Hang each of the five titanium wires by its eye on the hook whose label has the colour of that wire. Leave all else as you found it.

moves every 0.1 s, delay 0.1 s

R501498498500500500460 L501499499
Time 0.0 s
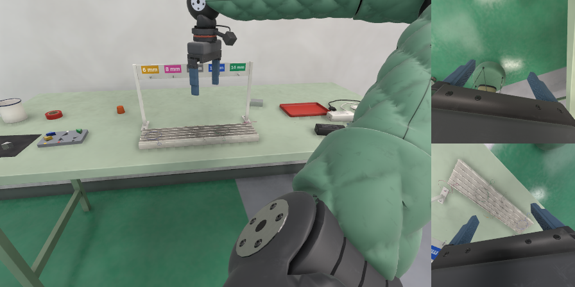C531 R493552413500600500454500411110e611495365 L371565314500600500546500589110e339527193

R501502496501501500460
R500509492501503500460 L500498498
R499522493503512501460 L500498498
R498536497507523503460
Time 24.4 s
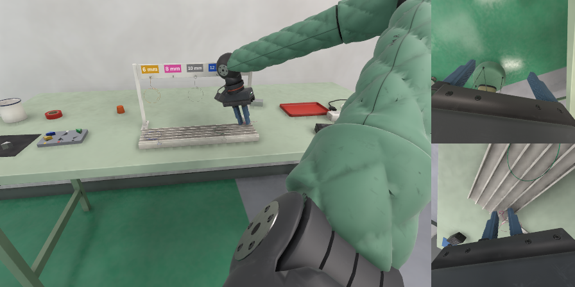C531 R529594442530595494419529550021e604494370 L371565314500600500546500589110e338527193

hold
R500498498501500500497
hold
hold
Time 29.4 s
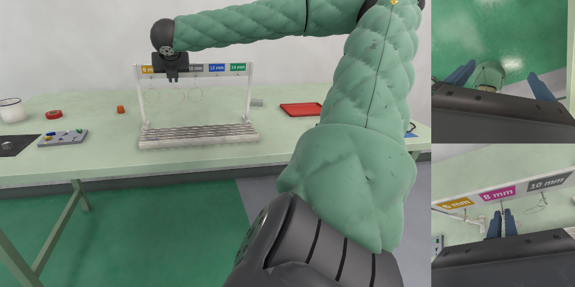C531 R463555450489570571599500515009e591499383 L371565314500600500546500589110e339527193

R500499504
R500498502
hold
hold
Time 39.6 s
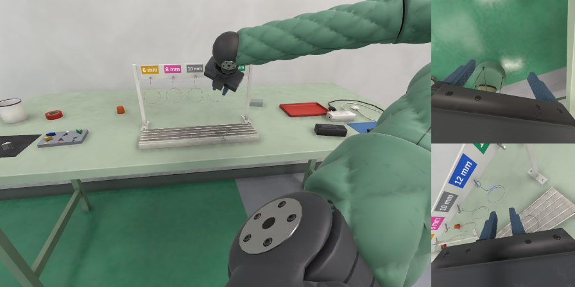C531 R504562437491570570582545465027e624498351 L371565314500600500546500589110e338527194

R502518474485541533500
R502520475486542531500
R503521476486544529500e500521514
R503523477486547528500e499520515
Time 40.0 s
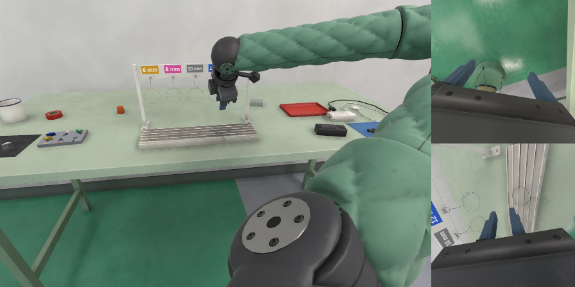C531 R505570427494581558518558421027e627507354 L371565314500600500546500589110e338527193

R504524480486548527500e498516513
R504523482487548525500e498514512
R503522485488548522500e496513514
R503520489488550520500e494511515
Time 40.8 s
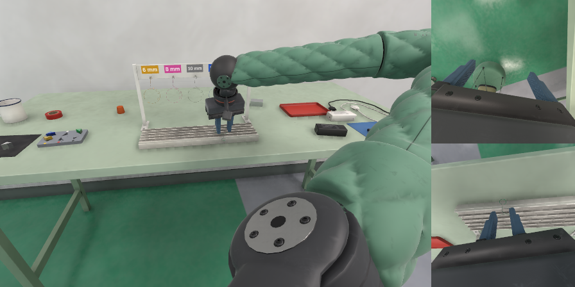C531 R508589416500595530402506481027e627517360 L371565314500600500546500589110e338527193

R502503498497516504500e494503508
R501501499499507502500
R500499499
R500498499500500500500
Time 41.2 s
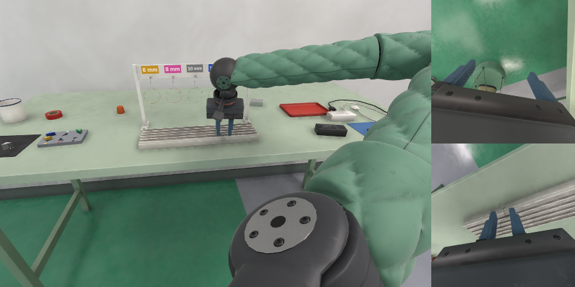C531 R508591416501596526400500503027e626518361 L371565314500600500546500589110e338527193

hold
R501499499
R501503499
R501507499500501500500
R500509499
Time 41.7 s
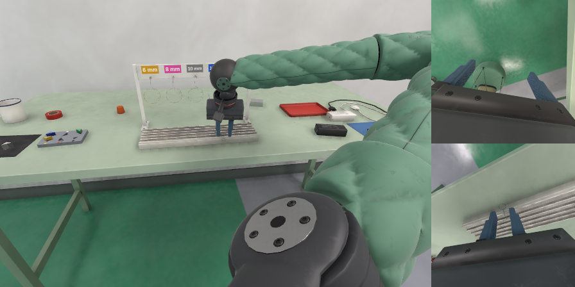C531 R508593416501597526400500503027e626518362 L371565314500600500546500589110e338527193

R500509498
R500505498
R500502499
hold
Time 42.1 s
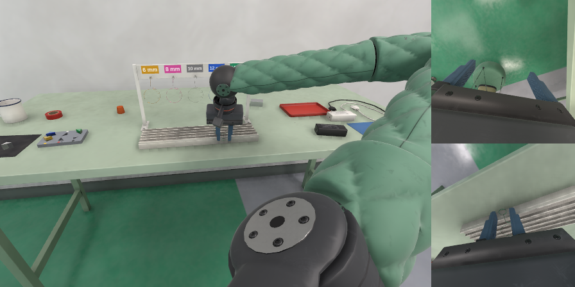C531 R508596416501597526400500504027e625518362 L371565314500600500546500589110e338527193

R501499499
R501499499500500500488
hold
hold
hold
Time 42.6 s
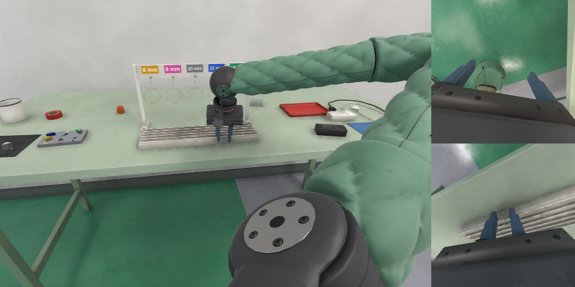C531 R508597416501597526400500503016e625518363 L371565314500600500546500589110e338527193

R500498498500500500497
hold
R500498499500500500496
R501498499500500500508
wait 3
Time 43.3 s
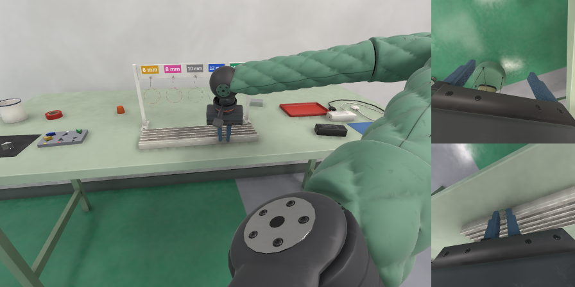C531 R508597416501597526400500504016e625518363 L371565314500600500546500589110e338527193

hold
R500495499
R501491499501499500500
R502485501501494499500
R502479503503487497500
R503472506506473493500e502500497
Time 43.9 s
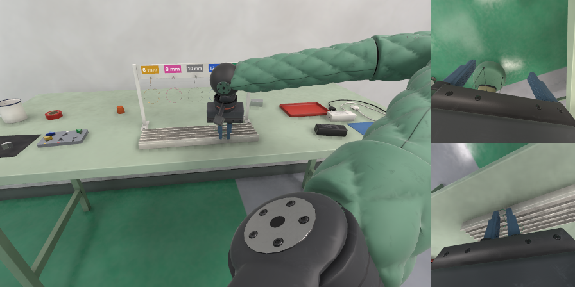C531 R508594416501596526400501500016e626518362 L371565314500600500546500589110e338527193

R505467509508461488500e505499494
R507465513510454485500
R508466515511452483500
R509467516512452481500
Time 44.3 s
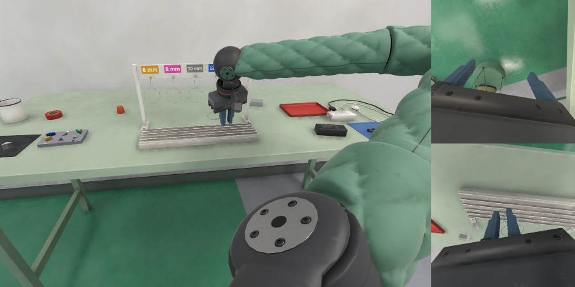C531 R510581420499593537415519451016e629516357 L371565314500600500546500589110e338527193

R510468518512453479500e504494490
R511469519512454477500e504494490
R511471520513454475500e503492490
R511473521513456474500e502490490
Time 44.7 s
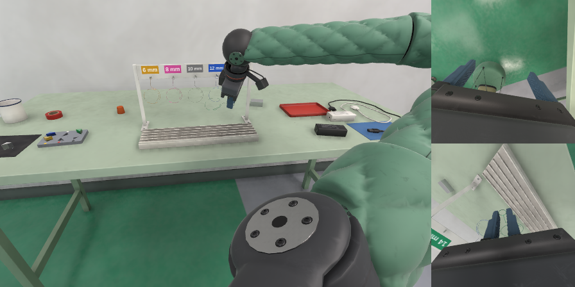C531 R514568429496586550476548416016e632512350 L371565314500600500546500589110e338527193

R512473523514457472500e501489490
R512475524515459470500e500488491
R511477525515459468500e498487492
R510481525515459465500
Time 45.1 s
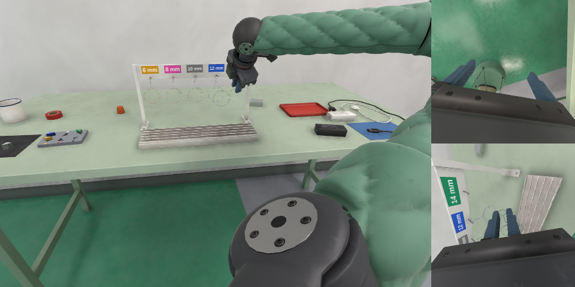C531 R519557439493577563550558435016e634507343 L371565314500600500546500589110e338527193

R508486523516461465500
R506489520515465466500
R505493516514471470500
R502497511510479477500
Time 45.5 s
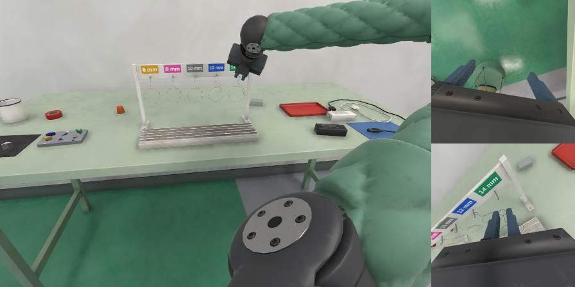C531 R522551450490566575596525490016e632499338 L371565314500600500546500589110e338527194

R501498507507486484500
R500499503504493492500e496499507
R501499500
R501498499
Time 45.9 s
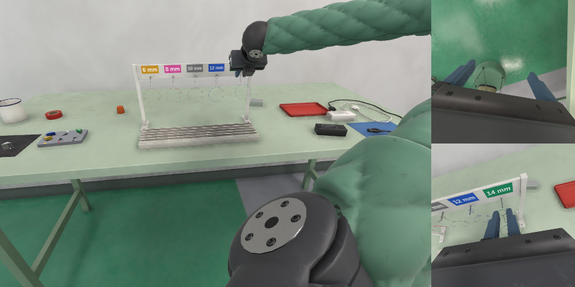C531 R523551454489560579599500514016e630495337 L371565314500600500546500589110e338527194

R501498498500500500500
R500498498
R500499501
R500501505
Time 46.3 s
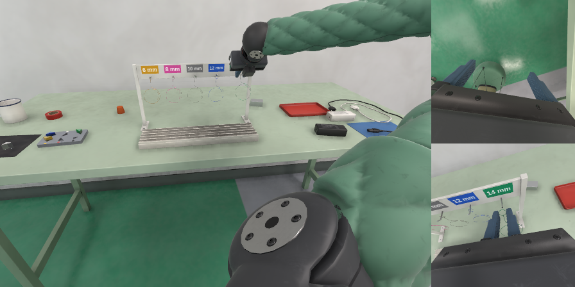C531 R523551454489560579599500514016e630495337 L371565314500600500546500589110e338527194

R499502507
R499501506
R500501504
R500502504
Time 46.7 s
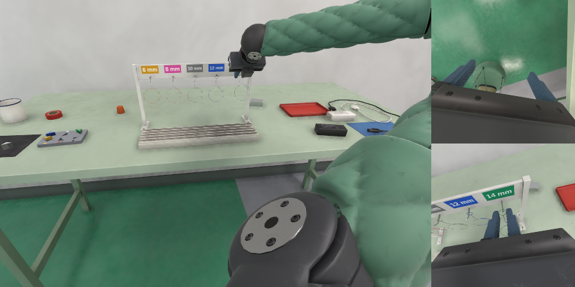C531 R522552457489560579599500514016e629496339 L371565314500600500546500589110e338527193

R500503504
R499504504
R499504505
R499503506
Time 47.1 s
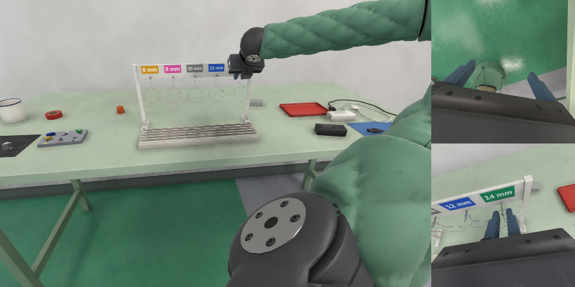C531 R522555459489560579599500514016e629497342 L371565314500600500546500589110e338527193

R500501505
hold
hold
hold
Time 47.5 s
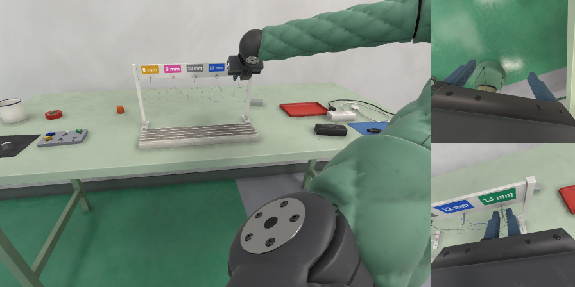C531 R522556461489560579599500514016e628497344 L371565314500600500546500589110e338527193

hold
R500498499500500500511
R501498497
R502497491
R503495483e504502496
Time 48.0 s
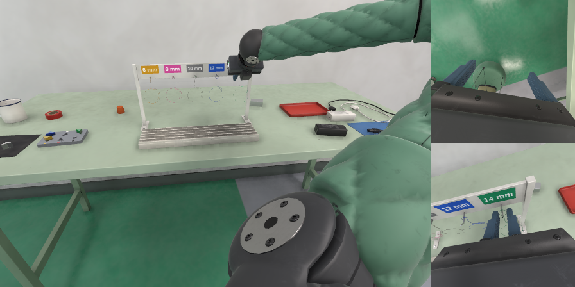C531 R522556461489560579599500514026e628497343 L371565314500600500546500589110e338527193

R504492474
R505490467e508499484
R505489465e515514486
R505489467e519530493
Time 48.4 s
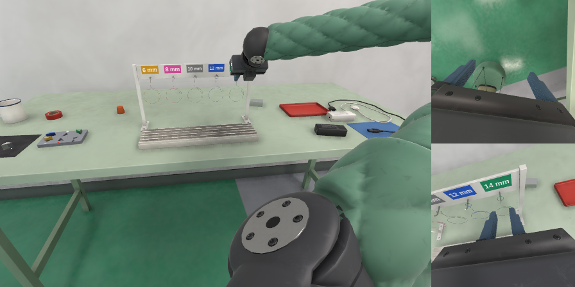C531 R523553449489560579599500514027e632497336 L371565314500600500546500589110e338527193

R504493476e516530499
R503496484e509520502
R501498491500500500500e503510504
hold
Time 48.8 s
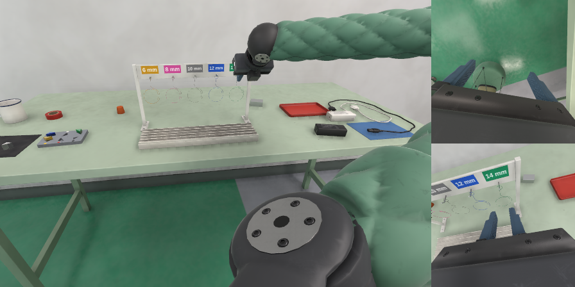C531 R524551440488560579599500514027e639507332 L370565315500600500546500589110e338527194

hold
hold
hold
hold
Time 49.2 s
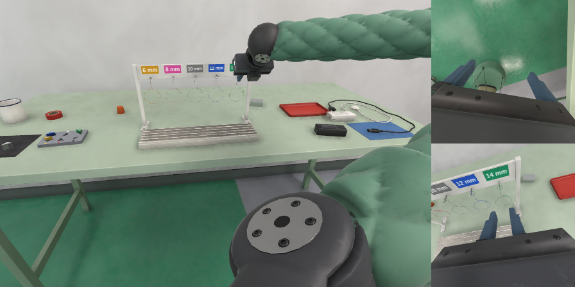C531 R525551440488560579599500514027e640508332 L371565315500600500546500589110e338527194

hold
hold
hold
hold
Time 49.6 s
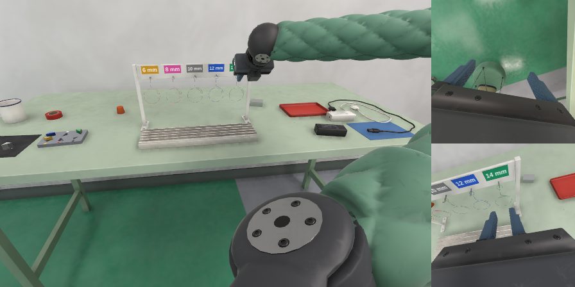C531 R525551440488560579599500514027e639508332 L371565315500600500546500589110e338527194

hold
hold
hold
hold
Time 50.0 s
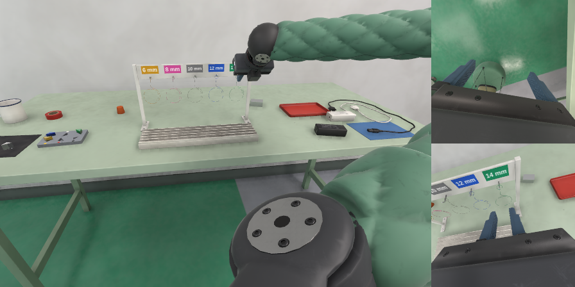C531 R525551440488560579599500514027e639508332 L371565315500600500546500589110e338527194

done
